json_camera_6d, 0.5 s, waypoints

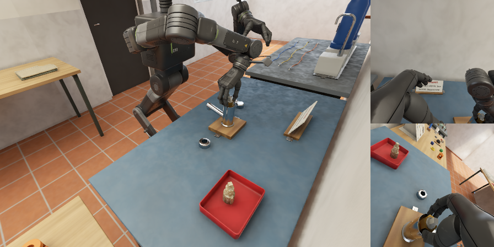R 189 -95 781, 6 80 60, -82 38 -42, 30, tips 17 24 124, 24 69 125, 6 69 126, -10 42 56, -22 42 51. L 314 -377 838, -25 96 -13, -86 -15 49, 96, tips 15 12 123, 21 -106 124, 4 -106 125, -13 -107 122, -28 -104 102. Base. Camera 546, -7 -80 -60
{"right": {"position": [0.189, -0.095, 0.781], "rotation": [0.564, 0.471, -0.679, -0.824, 0.378, -0.422], "gripper": 0.030, "thumb": [0.017, 0.024, 0.124], "index": [0.024, 0.069, 0.125], "middle": [0.006, 0.069, 0.126], "ring": [-0.010, 0.042, 0.056], "little": [-0.022, 0.042, 0.051]}, "left": {"position": [0.314, -0.377, 0.838], "rotation": [-0.447, -0.232, -0.864, -0.860, -0.155, 0.486], "gripper": 0.096, "thumb": [0.015, 0.012, 0.123], "index": [0.021, -0.106, 0.124], "middle": [0.004, -0.106, 0.125], "ring": [-0.013, -0.107, 0.122], "little": [-0.028, -0.104, 0.102]}, "base": [0.000, 0.000, 0.000]}

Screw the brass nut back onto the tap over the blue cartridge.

{"right": {"position": [0.189, -0.095, 0.780], "rotation": [0.812, 0.312, -0.494, -0.581, 0.514, -0.631], "gripper": 0.047, "thumb": [0.016, 0.016, 0.124], "index": [0.024, 0.079, 0.125], "middle": [0.006, 0.078, 0.125], "ring": [-0.010, 0.040, 0.061], "little": [-0.021, 0.040, 0.055]}, "left": {"position": [0.314, -0.377, 0.838], "rotation": [-0.447, -0.233, -0.864, -0.860, -0.154, 0.486], "gripper": 0.096, "thumb": [0.015, 0.012, 0.123], "index": [0.021, -0.106, 0.124], "middle": [0.004, -0.106, 0.125], "ring": [-0.013, -0.107, 0.122], "little": [-0.028, -0.104, 0.102]}, "base": [0.000, 0.000, 0.000]}
